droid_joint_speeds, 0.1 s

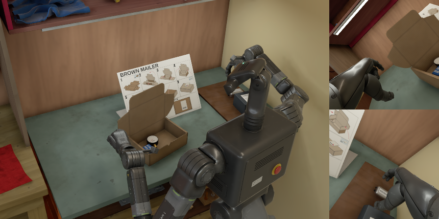R joints 50 59 -25 76 57 -75 16, 551 -519 1010, 1 8 -100, 97 -26 -1, 72, tips 15 3 125, 24 90 125, 7 90 126, -10 40 66, -21 39 60. L joints -1 31 4 134 25 -53 9, 459 253 1006, 62 -8 -78, -76 20 -62, 49, tips 15 -3 125, 15 -91 125, 7 -44 74, -10 -40 65, -21 -39 59. Torso joints 327. Base. Camera -618 864 2097, 63 -50 -59, -60 -80 3

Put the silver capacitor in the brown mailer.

[0.26, -0.17, -0.08, -0.84, -0.18, 0.29, -0.54, 0.25, 0.000, 0.000, 0.000, 0.000, 0.000, 0.000, 0.000, 0.000, 0.000, 0.000, 0.000, 0.000, 0.000, 0.000, 0.000, 0.00, 0.00, 0.00, 0.00, 0.00, 0.00, 0.00, 0.49, 0.000, 0.000, 0.000, 0.000, 0.000, 0.000, 0.000, 0.000, 0.000, 0.000, 0.000, 0.000, 0.000, 0.000, 0.000, 0.000, 0.000, 0.000, 0.00]
